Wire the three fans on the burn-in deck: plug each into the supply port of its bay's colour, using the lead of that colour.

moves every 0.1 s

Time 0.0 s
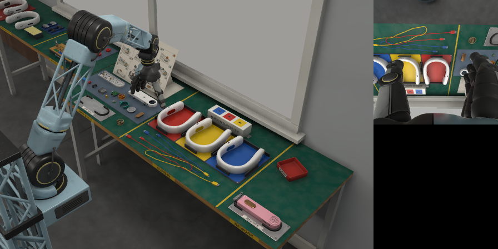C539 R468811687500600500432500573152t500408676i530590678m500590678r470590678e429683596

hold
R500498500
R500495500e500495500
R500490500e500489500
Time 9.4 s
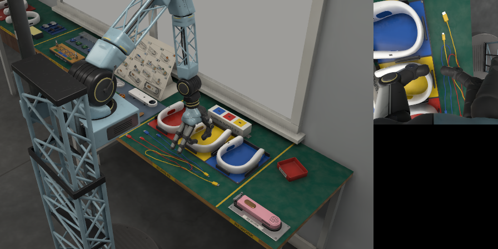C539 R526847646519596478418503444023t500474658i530625657m500521660r470625657e495666671

R503522481497492500500t500500499i500499501m500498499r500499501e536519481
R503528477496489501500t500501499i500493506m500495498r500493506e542526478
R504532474496487501500t500502500i500500501m500501500r500500501e541532480
R505531473496487501500t500502500i500499500m500499500r500499500e535534484
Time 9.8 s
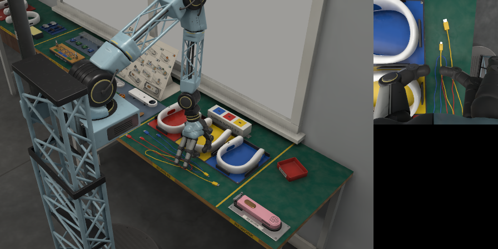C539 R528859635521595476428498430019t500476658i530622659m500519659r470622659e510676664

R503527476496489501500i500503497m500503501r500503497e528530487
R502520482497492501500t500501500e519524491
R501512488498495500500
R500505495i500501499r500501499
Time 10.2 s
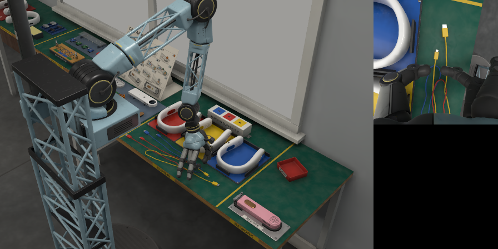C539 R528867629523594474436494423020t500477658i530624657m500521660r470624657e519687660

hold
hold
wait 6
R501501499
R502503498
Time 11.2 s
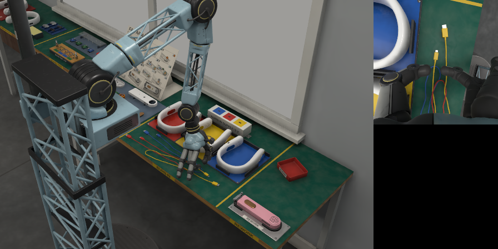C539 R529867628523594474436494423020t500477658i530624657m500521660r470624657e520687660

R502504498500499500500
R502504498
R502505498
R502505498500499500500
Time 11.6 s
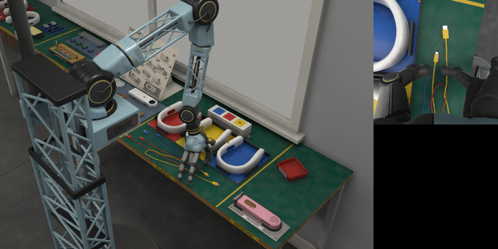C539 R530869628523594474437494423020t500477658i530624657m500521660r470624657e521689659

R502505498
R502504498
R502504497500499500500
R502504497
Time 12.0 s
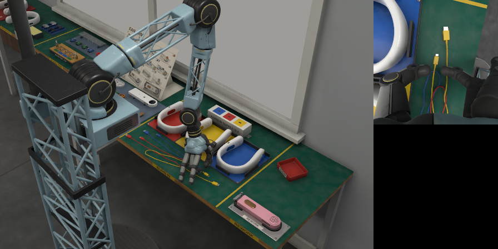C539 R531871626524594474438494422020t500477658i530624657m500521660r470624657e523692658

R502505498
R502505498
R501505499
R500505499
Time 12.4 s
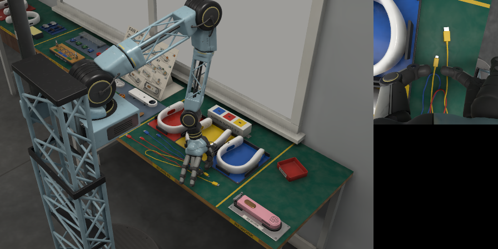C539 R531874626524594474438494422020t500477658i530624657m500521660r470624657e524694657

R500505500
R500504500
R500503500
R499503500
